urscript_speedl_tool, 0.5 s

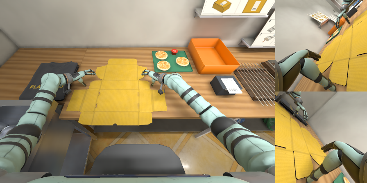R 66 555 475, -33 89 32, -64 -46 62, 81, tips 13 -10 103, 18 89 104, 3 90 105. L -317 556 476, 32 89 32, -63 45 -63, 81, tips 13 10 103, 18 -89 104, 3 -90 105. Base. Head 0 52. Camera 1425, 0 83 56, 100 0 0

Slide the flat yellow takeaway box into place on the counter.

speedl(in_tool([-0.001, -0.012, 0.021, 0.00, 0.00, 0.00]), a=5) # right
rq_move(0) # right
set_thumb([0.000, 0.000, 0.000]) # right
set_index([0.000, 0.000, 0.000]) # right
set_middle([0.000, 0.000, 0.000]) # right
speedl(in_tool([0.001, 0.013, 0.020, 0.00, 0.00, 0.00]), a=5) # left
rq_move(0) # left
set_thumb([0.000, 0.000, 0.000]) # left
set_index([0.000, 0.000, 0.000]) # left
set_middle([0.000, 0.000, 0.000]) # left
set_base([0.000, 0.000, 0.000])
set_head([0.00, 0.00])
